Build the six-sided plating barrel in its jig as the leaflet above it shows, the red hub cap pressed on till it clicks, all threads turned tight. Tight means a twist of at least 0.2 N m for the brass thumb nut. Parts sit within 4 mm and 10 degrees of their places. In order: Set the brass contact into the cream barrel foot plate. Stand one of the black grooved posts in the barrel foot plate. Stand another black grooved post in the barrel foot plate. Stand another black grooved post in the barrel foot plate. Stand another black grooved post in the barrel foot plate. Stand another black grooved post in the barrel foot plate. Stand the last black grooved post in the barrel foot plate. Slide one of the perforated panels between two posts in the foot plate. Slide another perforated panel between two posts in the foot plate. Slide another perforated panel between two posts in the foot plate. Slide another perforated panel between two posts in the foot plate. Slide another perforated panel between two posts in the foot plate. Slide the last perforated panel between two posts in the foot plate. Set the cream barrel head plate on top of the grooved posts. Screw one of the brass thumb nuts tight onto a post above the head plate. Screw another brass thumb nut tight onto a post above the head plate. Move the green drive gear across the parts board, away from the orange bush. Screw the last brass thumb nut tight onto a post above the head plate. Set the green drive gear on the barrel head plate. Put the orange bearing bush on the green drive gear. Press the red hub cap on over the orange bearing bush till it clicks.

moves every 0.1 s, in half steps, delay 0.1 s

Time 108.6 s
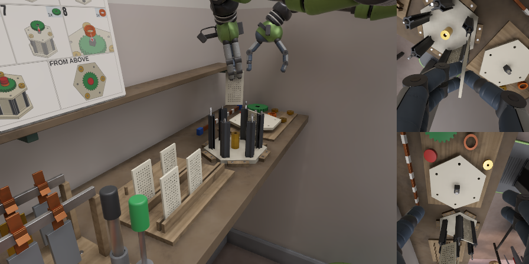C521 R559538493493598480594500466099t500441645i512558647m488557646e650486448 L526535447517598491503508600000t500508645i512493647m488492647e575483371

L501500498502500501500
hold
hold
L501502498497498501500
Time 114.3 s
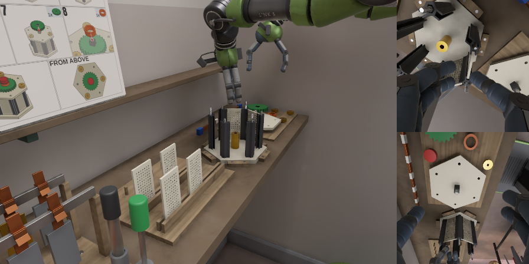C521 R560538493493598480594500466099t500441645i512558647m488557646e650486448 L524550443516598493497508600018t500518645i512483647m488483647e577484368

L446488360496448507500
L446494356495444508500
L443496356495442508500i500501499
L443498356493442507500
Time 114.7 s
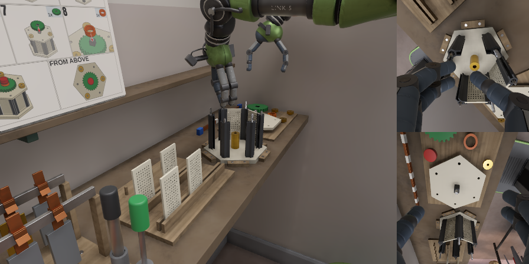C521 R560537493493598480594500466099t500441645i512558647m488557646e650486448 L515547420513599496467508594018t500518645i512482647m488483647e585486358

L443498356493440507500
L443500356491440506500
L444504359491440506500
L449518369491442506500
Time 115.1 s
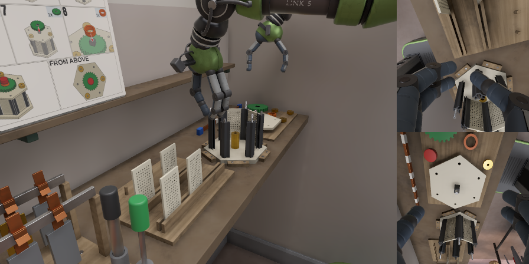C521 R559537493493598480594500466099t500441645i512558647m488557646e650486448 L505546395511599497436509576017t500518645i512484646m488483647e592486353

L456532385490448505500
L470544423492464505500
L484546462
L496534488497494501500
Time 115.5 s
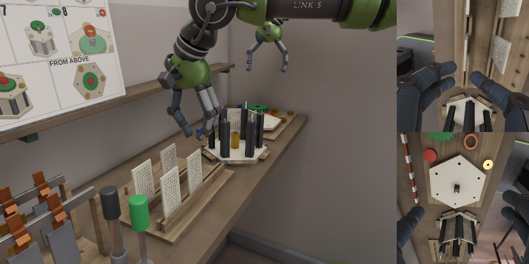C521 R559537493493598480594500466099t500441645i512558647m488557646e650486448 L497552374509599496415510551017t500518645i512484646m488483647e592486353

hold
hold
L503500499499500502500
hold
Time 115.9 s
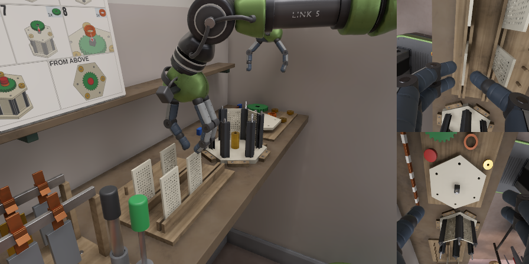C521 R559537493493598480594500466099t500441645i512558647m488557646e650486448 L497555374510599495414511550017t500518645i512484646m488483647e591486353

hold
L501520498t500496500i500503500m500505499
L501538498i500504500m500506499
L501542498t500495500
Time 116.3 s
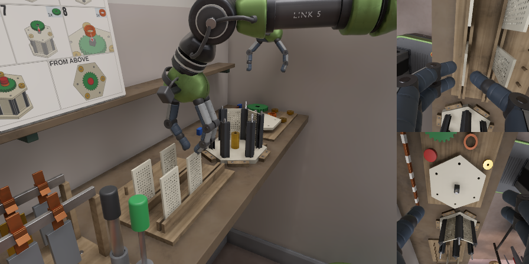C521 R559537493493598480594500466099t500441645i512558647m488557646e650486448 L497557373509599495414510550014t500516645i512485646m488485647e591486353

L501530498t500495500i500504500m500505500
L501516498t500495500i500504500m500504500
Lt500495500i500504500m500504500
Lt500495500i500504500m500505500
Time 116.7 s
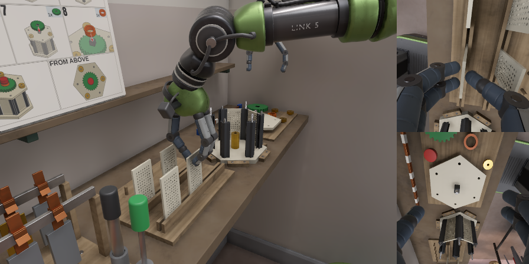C521 R559537493493598480594500466099t500441645i512558647m488557646e650486448 L497562373509599495414511550004t500511645i512489646m488490646e590486354

Lt500501500i500504500m500500501
Lt500499500i500501500m500501500
L502496501t500495498i500502499m500503498
L503476499t500491496i500503498m500506497
L503452499t500491496i500505498m500507497
